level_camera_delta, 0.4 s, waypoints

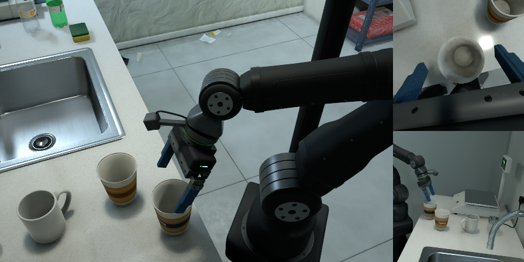R -53 582 461, -42 90 -14, -33 0 94, 110. Camera 733, 0 69 73, 100 0 0

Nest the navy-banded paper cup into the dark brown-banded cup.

R499539499499500500487
